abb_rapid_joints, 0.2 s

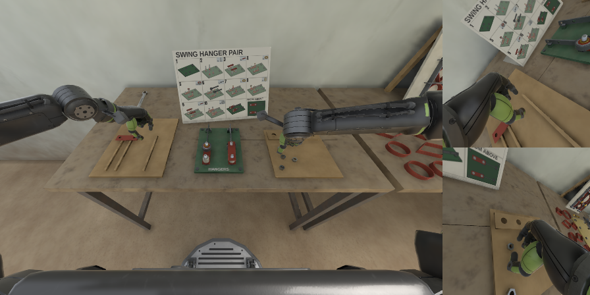R joints 112 45 -126 120 58 -79 115, 472 -240 20, -1 0 -100, 82 -58 -1, 15, tips 17 25 106, 17 68 107, 7 43 75, -10 40 66, -22 39 59. L joints 113 69 -117 109 82 -45 21, 505 287 71, 4 -1 -100, -92 40 -4, 21, tips 15 -21 124, 15 -72 125, 6 -43 74, -10 -40 66, -21 -39 60. Torso joints 329. Base. Head 0 50. Camera 99 1 463, 64 0 -77, 0 -100 0
T_ROB_R: MoveAbsJ [112.4,45.4,-125.7,119.7,58.4,-78.7,115.0], vmax, fine, tool0;
T_ROB_R: g_MoveTo 15.3;
T_ROB_R: Set_thumb [17.2,25.3,106.2];
T_ROB_R: Set_index [17.2,68.2,107.3];
T_ROB_R: Set_middle [6.6,43.2,74.5];
T_ROB_R: Set_ring [-9.7,39.9,66.2];
T_ROB_R: Set_little [-21.6,39.3,59.1];
T_ROB_L: MoveAbsJ [112.7,68.8,-116.5,109.4,81.8,-44.8,21.4], vmax, fine, tool0;
T_ROB_L: g_MoveTo 21.3;
T_ROB_L: Set_thumb [14.6,-21.3,124.1];
T_ROB_L: Set_index [15.0,-72.1,125.1];
T_ROB_L: Set_middle [6.3,-42.9,73.9];
T_ROB_L: Set_ring [-9.7,-39.9,66.1];
T_ROB_L: Set_little [-21.1,-38.9,59.5];
Set_torso [329.0];
Set_base [0.0,0.0,0.0];
Set_head [0.0,49.9];

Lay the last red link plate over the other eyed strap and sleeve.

T_ROB_R: g_MoveTo 15.2;
T_ROB_R: Set_thumb [17.1,25.9,106.0];
T_ROB_R: Set_index [17.0,67.4,107.7];
T_ROB_R: Set_middle [6.6,43.2,74.6];
T_ROB_R: Set_ring [-9.8,39.9,65.6];
T_ROB_R: Set_little [-21.3,39.6,58.7];
T_ROB_L: MoveAbsJ [111.6,71.3,-116.4,106.1,78.2,-46.4,26.6], vmax, fine, tool0;
T_ROB_L: g_MoveTo 21.6;
T_ROB_L: Set_thumb [14.9,-21.9,124.2];
T_ROB_L: Set_index [14.9,-71.8,125.0];
T_ROB_L: Set_middle [6.3,-43.3,73.4];
T_ROB_L: Set_ring [-9.8,-39.8,66.0];
T_ROB_L: Set_little [-20.8,-38.9,59.6];
Set_base [-0.1,0.1,0.0];
